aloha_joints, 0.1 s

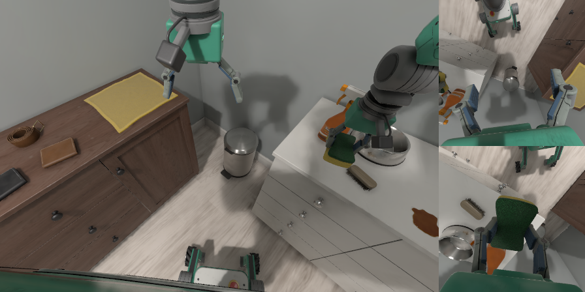R joints 143 -3 -2 119 8 -24 13, 436 -294 172, 1 0 -100, 34 94 0, 46. L joints 147 9 49 109 -36 -59 62, 395 62 336, 0 0 -100, 0 100 0, 116. Torso joints 360. Base. Head 6 53. Camera 116 3 555, 60 6 -80, 10 -100 0
[2.566, 0.164, 0.861, 1.908, -0.625, -1.034, 1.085, 1.00, 2.500, -0.047, -0.035, 2.070, 0.135, -0.426, 0.224, 0.40, 0.360, 0.000, 0.000, 0.000, 0.099, 0.920]

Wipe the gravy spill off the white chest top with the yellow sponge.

[2.563, 0.165, 0.860, 1.906, -0.625, -1.034, 1.082, 1.00, 2.497, -0.050, -0.036, 2.064, 0.135, -0.430, 0.226, 0.37, 0.360, -0.001, -0.002, -0.011, 0.099, 0.917]
